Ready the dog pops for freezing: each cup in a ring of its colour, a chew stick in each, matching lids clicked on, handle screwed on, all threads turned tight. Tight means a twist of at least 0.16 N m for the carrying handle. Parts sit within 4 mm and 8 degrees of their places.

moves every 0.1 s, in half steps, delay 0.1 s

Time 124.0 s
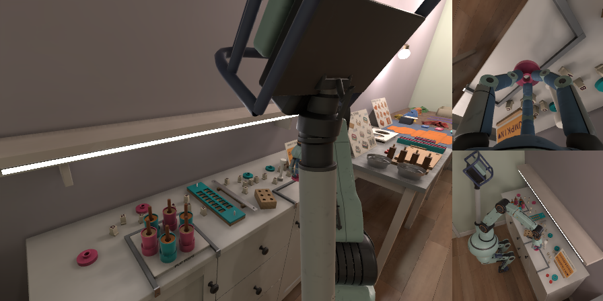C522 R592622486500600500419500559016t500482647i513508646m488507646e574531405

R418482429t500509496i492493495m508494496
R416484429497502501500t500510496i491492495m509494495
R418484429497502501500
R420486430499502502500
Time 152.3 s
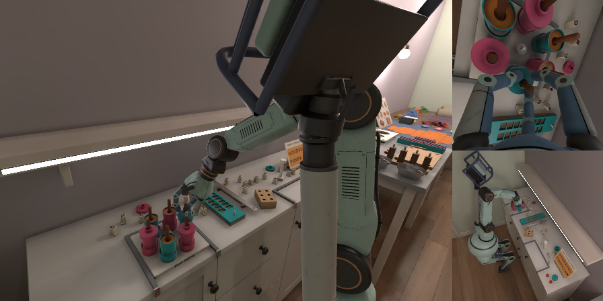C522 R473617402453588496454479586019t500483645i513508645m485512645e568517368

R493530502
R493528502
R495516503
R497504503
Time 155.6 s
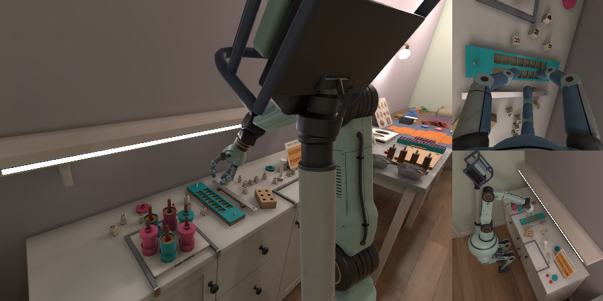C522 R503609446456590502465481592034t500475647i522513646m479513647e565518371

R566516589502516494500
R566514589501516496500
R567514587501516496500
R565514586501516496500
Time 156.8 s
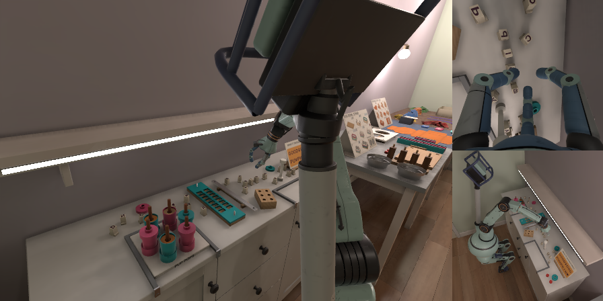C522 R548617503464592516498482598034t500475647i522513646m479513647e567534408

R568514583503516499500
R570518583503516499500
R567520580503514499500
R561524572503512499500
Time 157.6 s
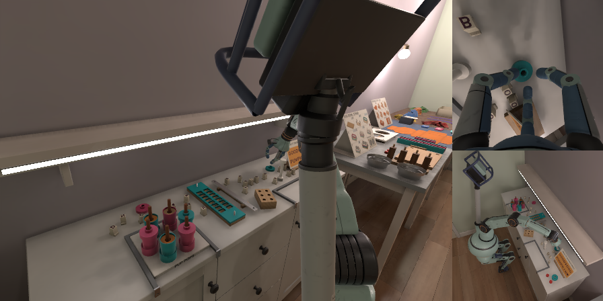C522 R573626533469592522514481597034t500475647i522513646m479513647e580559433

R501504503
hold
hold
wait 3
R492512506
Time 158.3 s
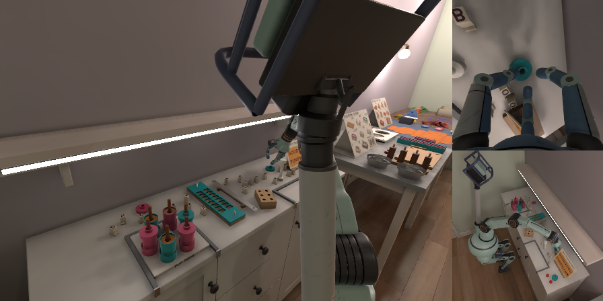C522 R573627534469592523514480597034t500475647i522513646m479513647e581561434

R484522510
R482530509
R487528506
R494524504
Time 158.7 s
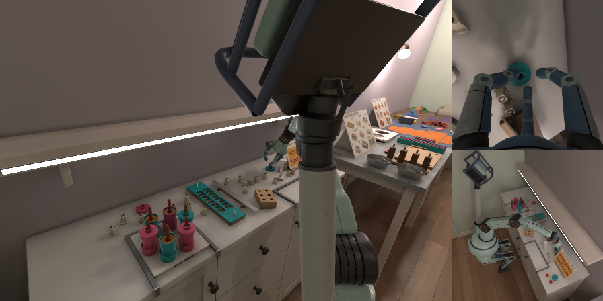C522 R571631536469592523514481597034t500475647i522513646m479513647e580563435

R499518502
R500510500
hold
hold
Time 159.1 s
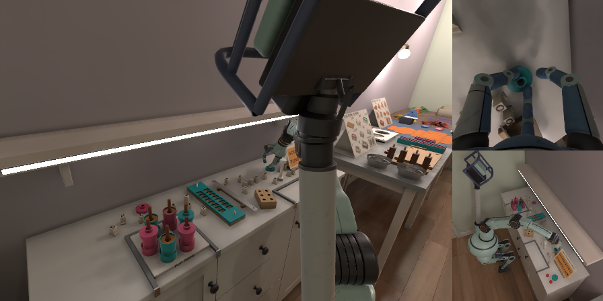C522 R570635536469592523514480597033t500476646i522513646m479513647e579565436

R500502500t500505500i496498500m505497500
R500500500
Ri496498500
Rt500503500i496497500m499500500
Rt500502499i498499499m503498498
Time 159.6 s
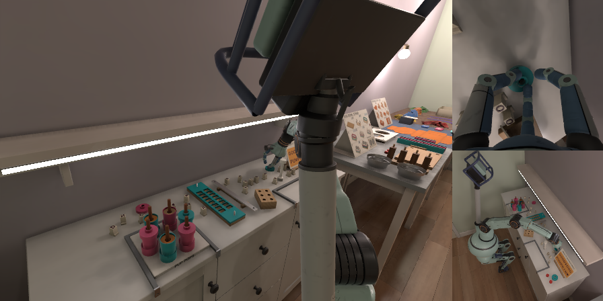C522 R570635536469592523514481597026t500480647i518511646m482511647e579565436

hold
Rt500502499i499499499m506496498
Rm504497499
R500498500
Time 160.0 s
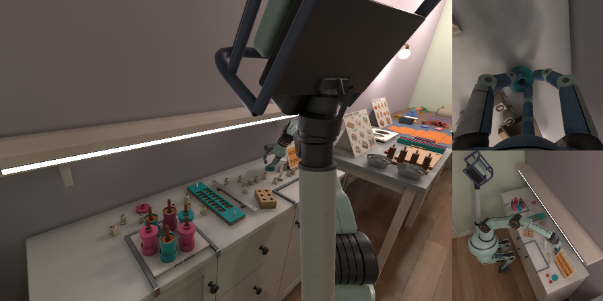C522 R570635536469592523514480597023t500481646i516510646m483511646e579565436

R500494500t500503499m502497499
R501488498
R503482497
R505472497
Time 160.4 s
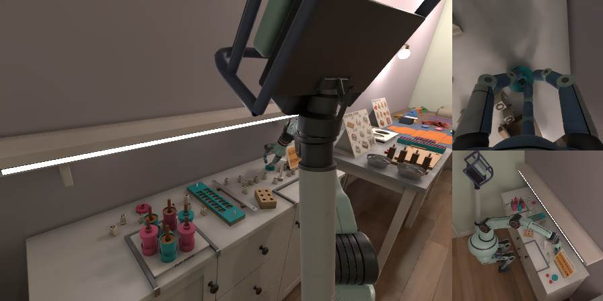C522 R570634536469592523514480597022t500481646i516509645m484511647e579564436

R504462493
R493450475
R477444455499502502500
R458444436500504500500
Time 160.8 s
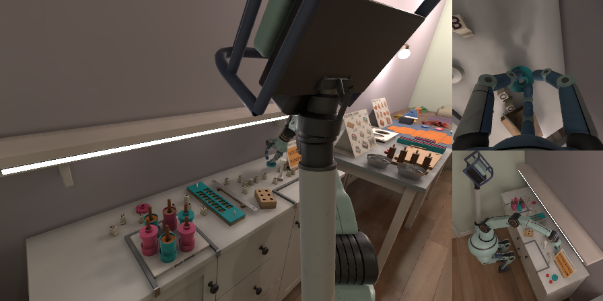C522 R570626533469592523514480597022t500481646i516509645m484511647e579559433

R448454426498504499500
R441462422498504499500
R439468421
R436468418500504500500
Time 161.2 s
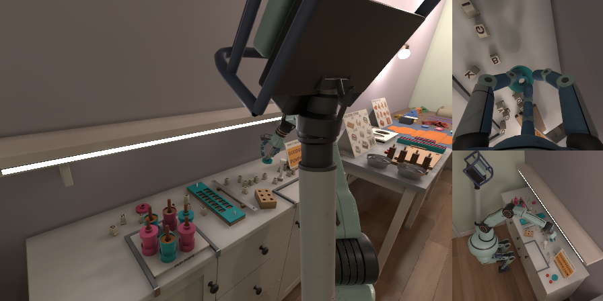C522 R560615518469592524517480597022t500481646i516509645m484511647e572541418

R437472421
R437474421497504501500
R435476420497504501500
R433476420498504499500
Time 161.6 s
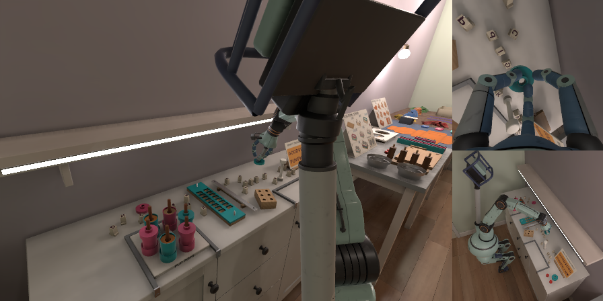C522 R546609501470592525520480596022t500481646i516509645m484511647e566529400

R433478420498504499500
R433480420
R433480420497502501500
R433480420499504502500
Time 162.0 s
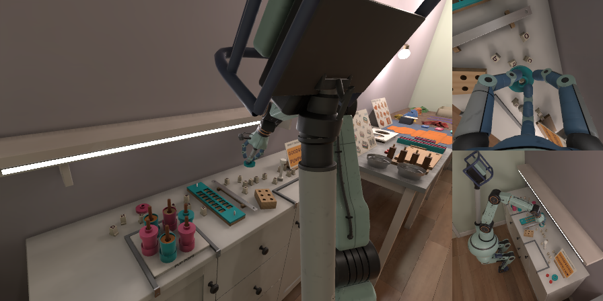C522 R531604483471592526523480595022t500481646i516509645m484511647e563522384

R433482420500504500500
R433484422498504499500
R433484422497504501500
R431484421497504501500
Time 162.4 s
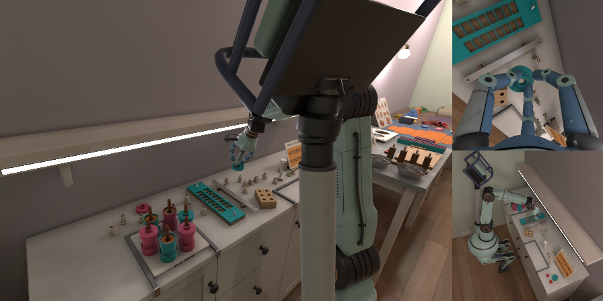C522 R517600465472592527526480595022t500481646i516509645m484511647e565518371

R431486421499504502500
R430488423499504502500
R429488420497504501500
R430490423497504501500
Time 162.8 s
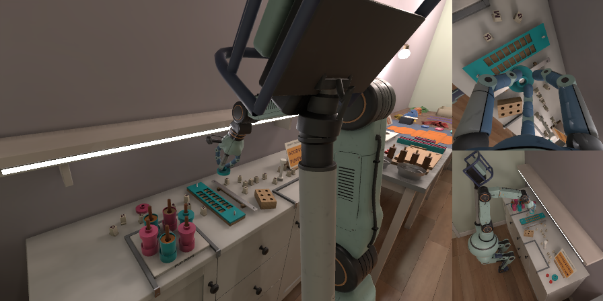C522 R501597448473592528529480594022t500481646i516509645m484511647e570516364

R430490425
R428490422499504502500
R427492422
R426494424497504501500
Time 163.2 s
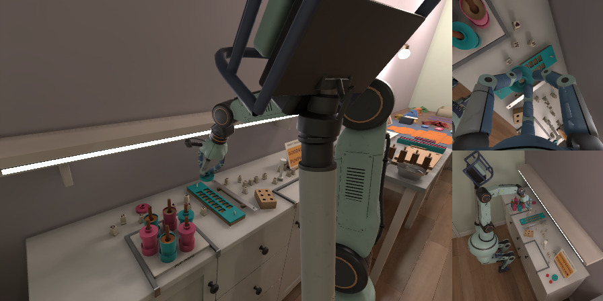C522 R486595431474592529532480593022t500481646i516509645m484511647e572516365

R427498426497504501500
R423500425497504501500
R425502427497504501500
R422506429500504500500
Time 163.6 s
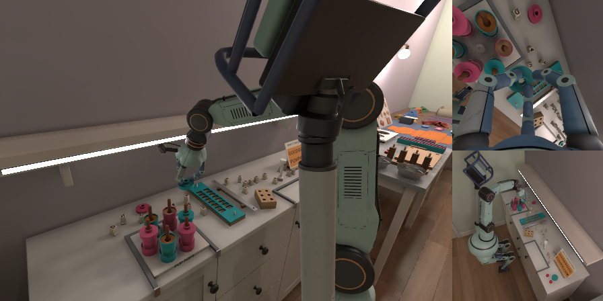C522 R470594414475592529535480592022t500481646i516509645m484511647e566518369

R422512435500504500500
R424520448499504502500
R436526465
R457526484
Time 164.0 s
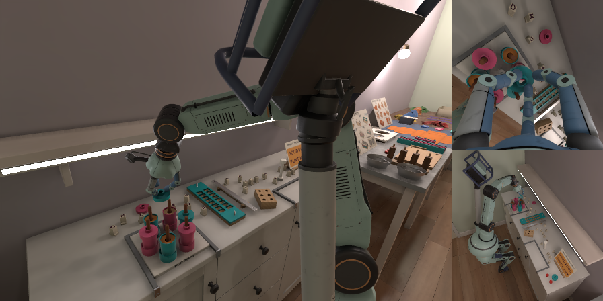C522 R453597400476592531538480590022t500481646i516509645m484511647e553521371

R477520499
R490512505
R497504503
hold
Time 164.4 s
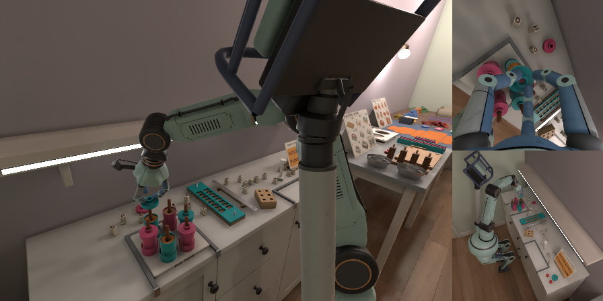C522 R446601398475592530538480590022t500481646i516509645m484511647e546523371

hold
hold
hold
hold
R499508502495502503500
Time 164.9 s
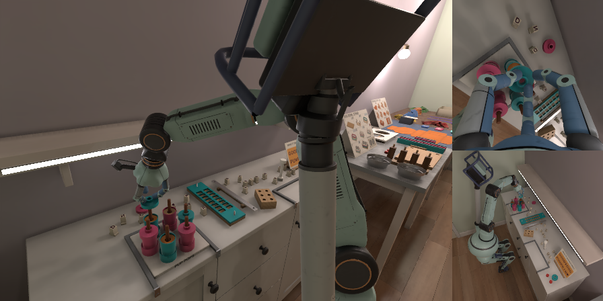C522 R446601398475592530538481590022t500481646i516509645m484511647e546523371

R499514504492502504500
R499520502495500503500
R500524500
R500530500
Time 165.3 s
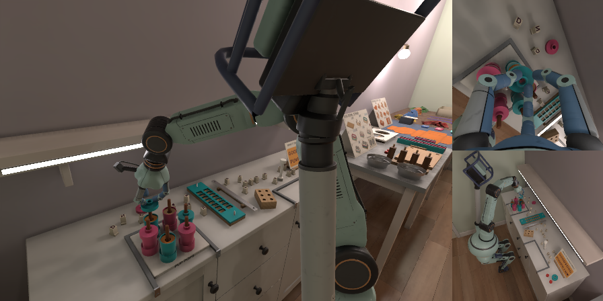C522 R446604399474593527539484591022t500481646i516509645m484511647e546523372

R500536500
R500542500
R500542500
R500536500
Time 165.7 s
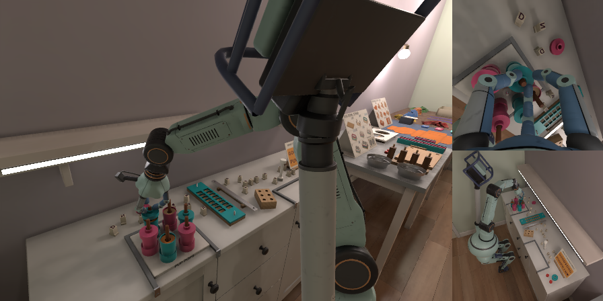C522 R446613399474593527539484591022t500481646i516509645m484511647e544524372

R500524500
R500518500
R497518501
R497524503
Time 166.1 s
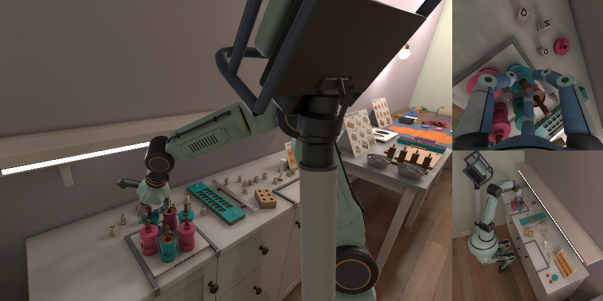C522 R446617399473592527539485591021t500481646i516509645m485512646e542525372

R497528503
R498528506
R498526506
R499514504
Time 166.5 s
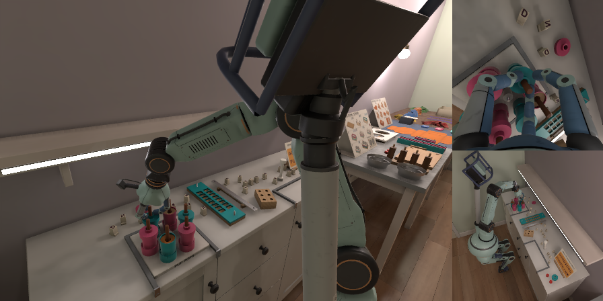C522 R446617398473592527540485591021t500483645i516509645m486513645e542525372

R501502503
R502490501
R502482501
R500484500m503497499
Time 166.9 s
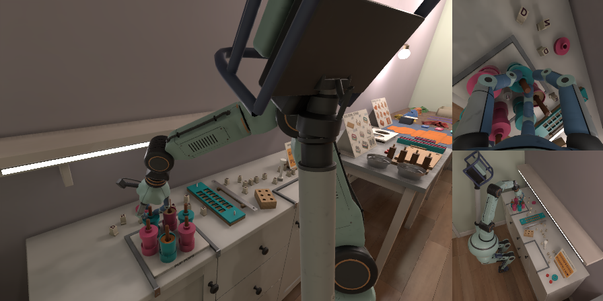C522 R446616399474593527539485591021t500481646i516509645m484511646e542525372

Rm502498499
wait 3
Rt500499500
Rt500500501i499500500
Rt500500501
Rt500501500
Rt500499500i500500501m498501501
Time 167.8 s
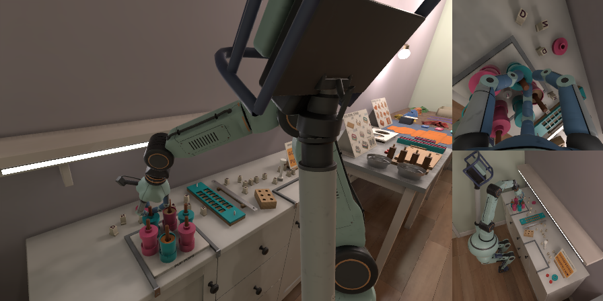C522 R446615399474593527539484591018t500483646i515509645m486508645e543525372

Rt500492500i506503501m493504501
R500498500i507504501m492505501
R500494500
R500486500m494503501
R500472500m497501501
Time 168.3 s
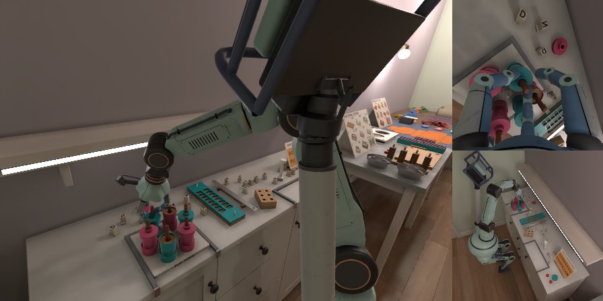C522 R446614399474593527539484591032t500476646i521512646m480512646e543525372

R500454500m499500500
R498446506
R485460533505496504500m501500500
R473488563511492506500
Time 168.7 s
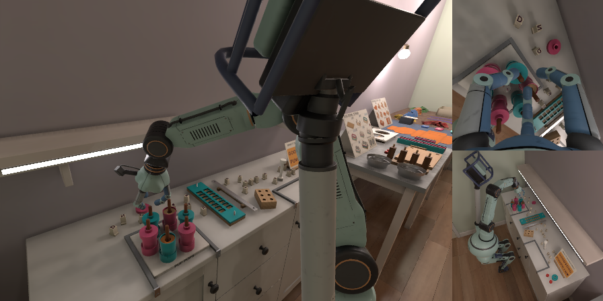C522 R446605399473593527539485591035t500475646i522513647m478513646e546524372

R465524575513490506500
R462552580512490508500
R462566580512490508500
R463570574512492508500
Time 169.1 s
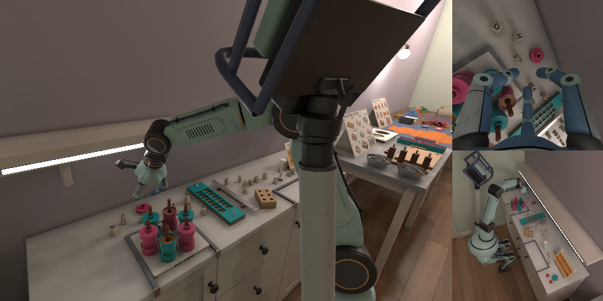C522 R439609414467589532534479592034t500475646i522513647m478513647e540527375

R467568563510494507500
R471562551509494505500
R478548535
R486532518
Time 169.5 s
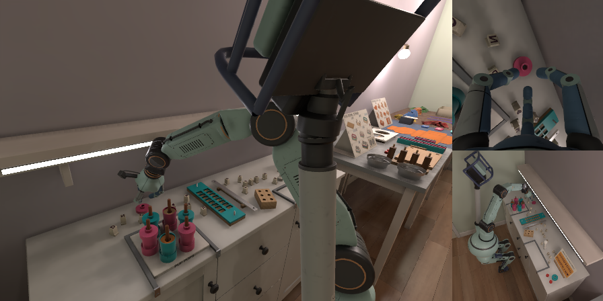C522 R431623429462585537530474592034t500475646i522513647m478513647e530534381

R493516508501500503500
hold
hold
hold
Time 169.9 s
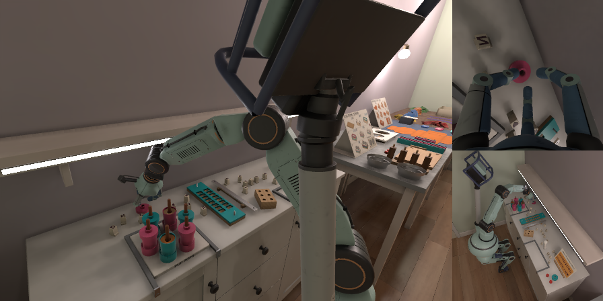C522 R429627431461584537530473592034t500475646i522513647m478513647e528536382

hold
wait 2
R493508508
R484520516
R482528517
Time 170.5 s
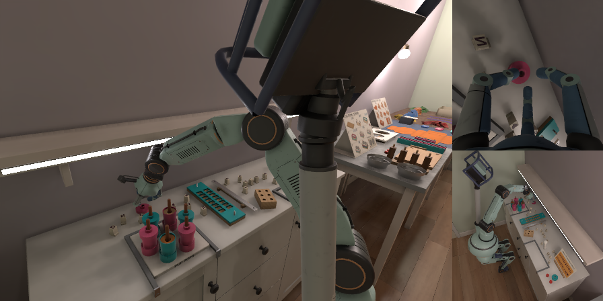C522 R428628433461584537530473592034t500475646i522513647m478513647e527537383

R487528513
R494524506
R497518501
R500510500
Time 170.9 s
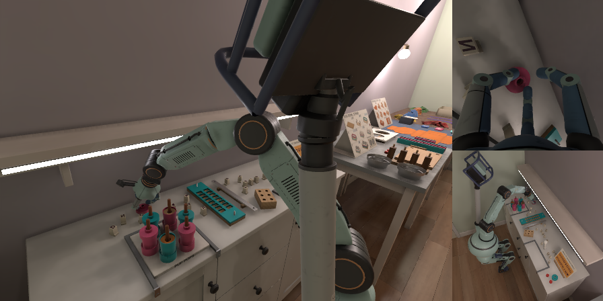C522 R426634435461584537530473592034t500475646i522513647m478513647e523541385

hold
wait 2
R500502500t500504500i496497500m504497500
hold
R500504500t500504500i496497500m504497500
